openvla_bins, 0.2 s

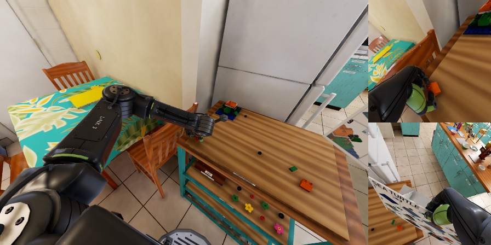R 642 -34 145, -35 53 77, 93 12 34, 0, tips 14 40 124, 19 53 126, 3 54 126, -13 52 121, -27 52 109. L 71 80 654, 14 70 70, 41 61 -68, 13, tips 18 -27 106, 17 -67 108, 7 -43 74, -10 -40 66, -21 -40 59. Base. Head 24 41. Camera 1362, 0 -75 -66

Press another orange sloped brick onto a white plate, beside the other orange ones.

128 128 128 128 128 128 1 128 128 128 128 128 128 128 128 128 128 128 128 128 128 128 128 128 128 128 128 128 18 128 128 128 128 129 128 128 128 128 128 128 128 128 128 128 128 128 128 128 128
